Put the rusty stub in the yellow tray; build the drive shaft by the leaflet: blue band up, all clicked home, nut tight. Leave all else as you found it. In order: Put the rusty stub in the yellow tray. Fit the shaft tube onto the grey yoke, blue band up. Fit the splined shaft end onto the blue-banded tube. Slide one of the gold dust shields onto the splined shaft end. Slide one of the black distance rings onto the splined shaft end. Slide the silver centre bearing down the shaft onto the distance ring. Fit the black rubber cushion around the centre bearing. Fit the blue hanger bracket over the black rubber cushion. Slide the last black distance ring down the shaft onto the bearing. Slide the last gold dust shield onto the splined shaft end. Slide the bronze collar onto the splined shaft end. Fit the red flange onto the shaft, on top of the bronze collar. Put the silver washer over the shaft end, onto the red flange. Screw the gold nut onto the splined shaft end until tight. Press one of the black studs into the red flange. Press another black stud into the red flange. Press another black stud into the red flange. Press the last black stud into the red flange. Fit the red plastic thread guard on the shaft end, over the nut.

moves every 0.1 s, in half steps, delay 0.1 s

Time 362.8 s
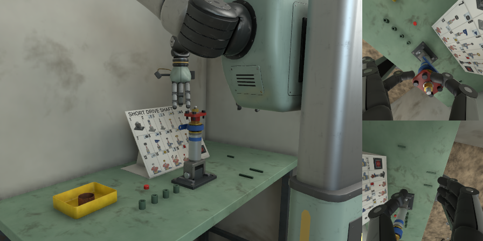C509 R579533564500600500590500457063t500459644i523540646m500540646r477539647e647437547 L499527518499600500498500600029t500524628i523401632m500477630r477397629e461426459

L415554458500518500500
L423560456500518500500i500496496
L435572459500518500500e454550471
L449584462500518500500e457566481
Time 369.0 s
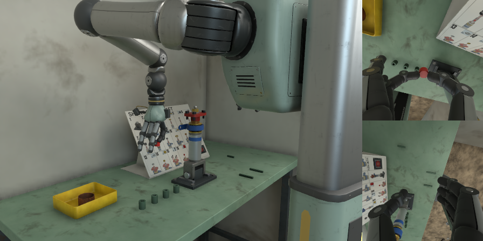C509 R579533564500600500590500457063t500459644i523540646m500540646r477539647e647438547 L481558510500600500542500591013t500518629i523419644m500487631r477417643e442458453

L549402518e535428521
L551406518e541422517
L555404518e547426517
L559408518e551428516
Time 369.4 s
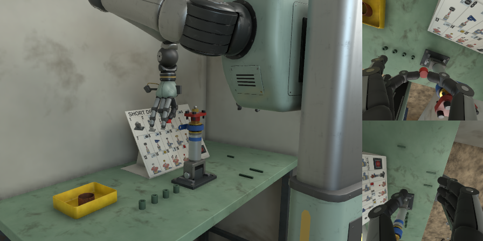C509 R579533564500600500590500457063t500459644i523540646m500540646r477539647e647437547 L492536514499600500542500591013t500518629i523421644m500487631r477422645e450441457

L561414518e555430514
L563420521e557444518
L567436523e554464526
L564466525
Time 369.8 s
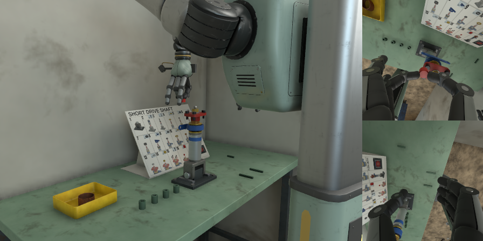C509 R579533564500600500590500457063t500459644i523540646m500540646r477539647e647437547 L508517520500600500542500591013t500518629i523421644m500487631r477422645e465425462

L558496524
L537518515
L518524505
L504516498
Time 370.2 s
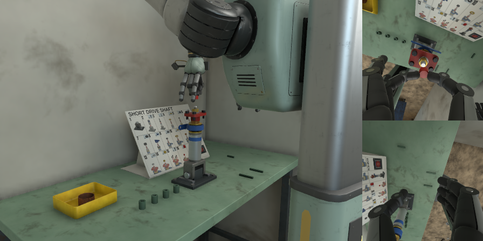C509 R579534564500600500590500457063t500459644i523540646m500540646r477539647e647437547 L517518524500600499542501591013t500518629i523421644m500487631r477422645e471425467

hold
hold
hold
L498512496504500502500
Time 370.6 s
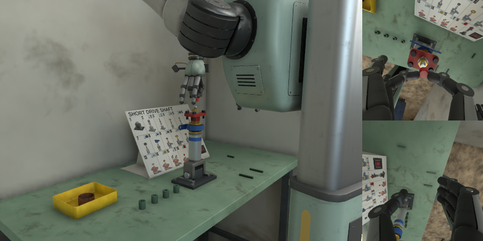C509 R579533564500600500590500457063t500459644i523540646m500540646r477539647e647437547 L517520524500600500542500591013t500518629i523421644m500487631r477422645e471426468

L496526494504500504500
L497530492502500504500
L498526496
L500520496
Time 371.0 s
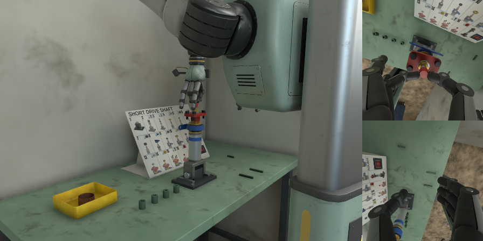C509 R579533564500600500590500457063t500459644i523540646m500540646r477539647e647437547 L517525523497600501542500591013t500518629i523421644m500487631r477422645e470428470

L500514496
L500514496
L500518496
L500518496i500501501m500507499
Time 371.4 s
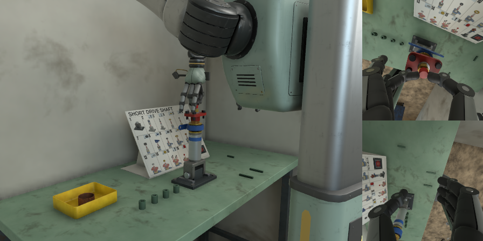C509 R579533564500600500590500457063t500459644i523540646m500540646r477539647e647437547 L517527523497600502542499591014t500518628i523421644m500487629r477422645e470430471

Lt500495499m500508498
hold
Lt500497500i500498499m500506499r500498499
Li500495497r500495497
L500508494i500494497r500493497
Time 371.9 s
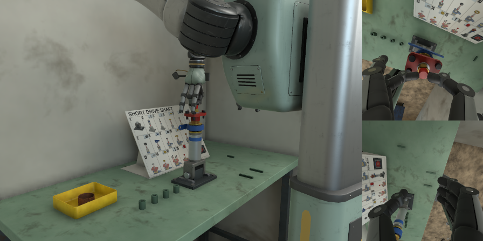C509 R579533564500600500590500457063t500459644i523540646m500540646r477539647e647437547 L517527524497600502542499591014t500518627i523421645m500486628r477421645e470430471

L500500494i500494497r500494497
L500494496500500500500
L500490496
Lt500495499i500501500m500507498r500501500
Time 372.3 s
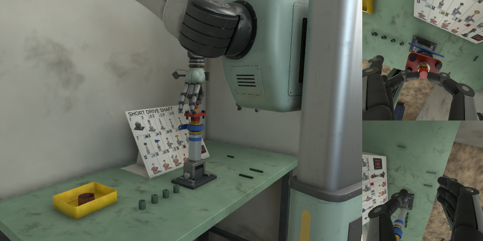C509 R579534564500600500590500457063t500459644i523540646m500540646r477539647e647437547 L517527523497600502542499591013t500518629i523415642m500487630r477415642e470430470

Lt500495498i500503501m500508497r500504502
L502494496t500494497i500504502m500508496r500505502
Li500505502r500505502
L500498496i500504502r500504502
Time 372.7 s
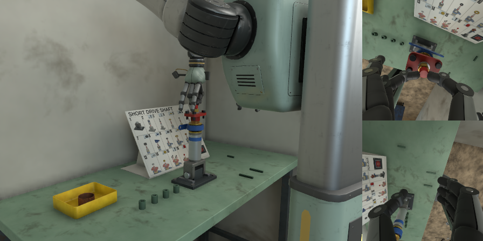C509 R579533564500600500590500457063t500459644i523540646m500540646r477539647e647437547 L517526523497600502542499591013t500518630i523418643m500487631r477419643e470429470

Li500504502
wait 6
Lt500495497r500501500
Lt500498498m500504498
Lt500501500m500500501r500499500
Lm500499500r500499500
Lt500501500
Lt500502500m500498500
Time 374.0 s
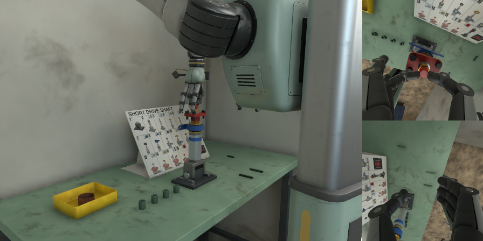C509 R579533564500600500590500457063t500459644i523540646m500540646r477539647e647437547 L517526523497600502542499591014t500519630i523422645m500487631r477421645e470429470

L498500498t500503500i500490495m500495500r500490495
Lt500503500i500486492m500494500r500486492
Li500483490r500486492
Li500487491r500487491
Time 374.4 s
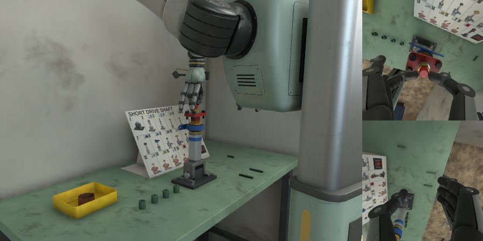C509 R579533564500600500590500457063t500459644i523540646m500540646r477539647e647437547 L517526523497600502542499591021t500521630i523413640m500482631r477412640e470430470

Lt500500499i500489492r500489491
Li500492494r500491493
Lt500499500i500494495
L500488496t500502500m500497499
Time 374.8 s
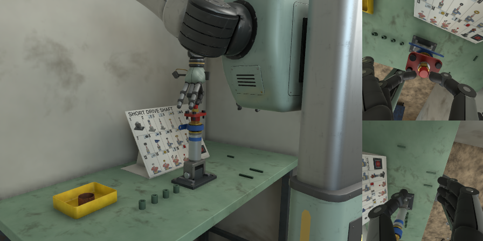C509 R579533564500600500590500457063t500459644i523540646m500540646r477539647e647437547 L517526523497600502542499591023t500521629i523400632m500481631r477400632e470430470

L500472496t500500501m500500499
L503456492t500503500i500497497m500497500
L509446487t500506500i500496496m500494500e509468483
L520442469498500498500t500510501i500496496m500491500e518450471
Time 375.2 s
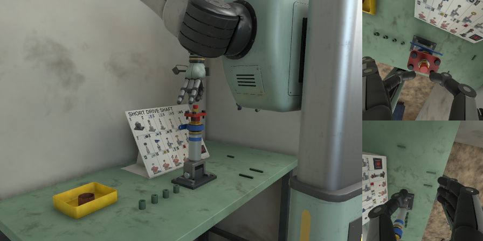C509 R579533564500600500590500457063t500459644i523540646m500540646r477539647e647437547 L517521523497600502542499591025t500522629i523401632m500479630r477397629e470427468

L536444448t500510501i500496496m500491500e514450467
L547452433t500507501
L551462428t500504500i500496496
L549472427498500498500
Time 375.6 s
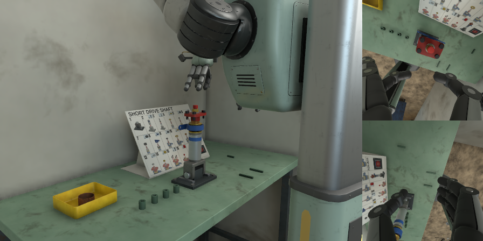C509 R579533564500600500590500457063t500459644i523540646m500540646r477539647e647437547 L524510513498600502542499591043t500531630i523401632m500470631r477398629e472417462

L547480429t500501499
L540488441498500498500
L529494458
L516498477
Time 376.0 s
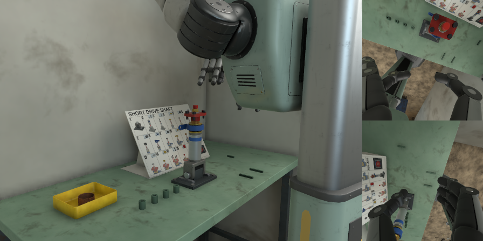C509 R579533564500600500590500457063t500459644i523540646m500540646r477539647e647437547 L535505499499600501542499591046t500533629i523401632m500469631r477398629e473414459

L505500490
hold
hold
hold
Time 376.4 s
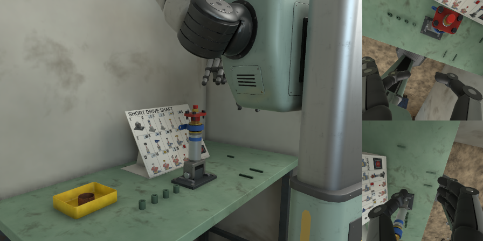C509 R579533564500600500590500457063t500459644i523540646m500540646r477539647e647437547 L537505496500600500542500591046t500533629i523401632m500469631r477398629e473415459

hold
hold
hold
L498498496
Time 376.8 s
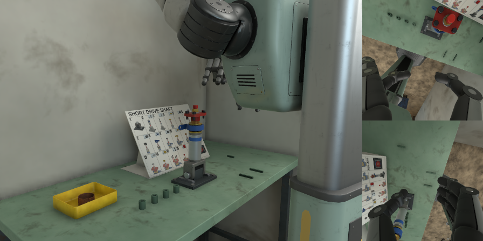C509 R579533564500600500590500457063t500459644i523540646m500540646r477539647e647437547 L537505496500600500542500591046t500533629i523401632m500469631r477398629e473415459

hold
hold
L500500496
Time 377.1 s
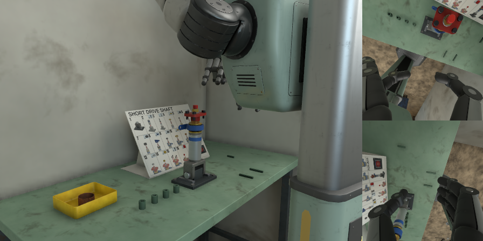C509 R579533564500600500590500457063t500459644i523540646m500540646r477539647e647437547 L537505496500600500542500591046t500533629i523401632m500469631r477398629e473415459

done
